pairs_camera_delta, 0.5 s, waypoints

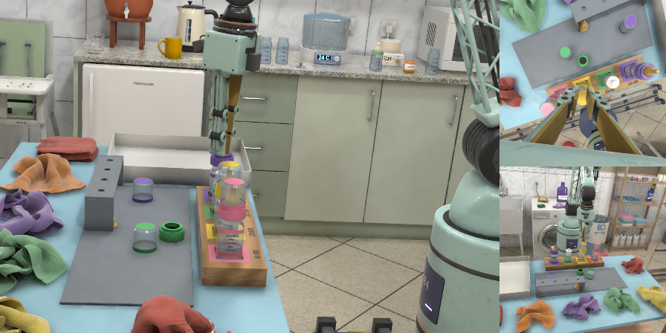R -62 -51 1550, -12 95 29, 38 -23 90, 20. Base. Camera 683, 8 -95 -31

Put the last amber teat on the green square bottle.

position x=-128 y=+52 z=+76 rotation rx=-1.4 ry=-29.1 rz=+18.4 | base forward=+0 left=+0 turn_left=+0.0
